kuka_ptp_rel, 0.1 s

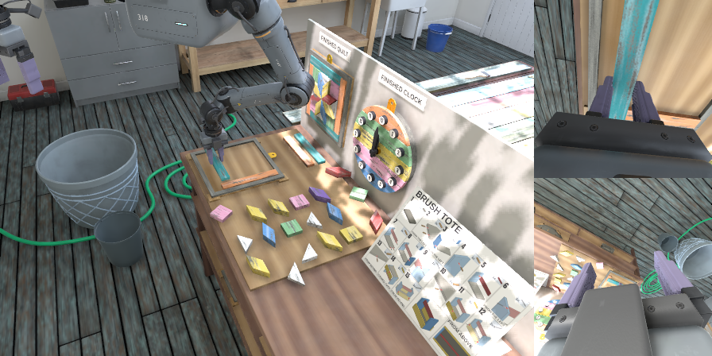R joints 129 11 -119 83 -75 40 158, 529 -77 635, 0 0 -100, 0 -100 0, 94. L joints -21 26 -85 100 49 -65 87, -30 58 91, 0 0 -100, -74 67 0, 32. Torso joints 755. Base. Camera 1057 757 1034, -71 -31 -63, -41 91 1

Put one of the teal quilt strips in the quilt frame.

L: PTP_REL {A1 -0.19, A2 -1.21, A3 2.00, A4 -1.58, A5 -2.64, A6 0.58, A7 0.71}
L: GRIP(21.2)
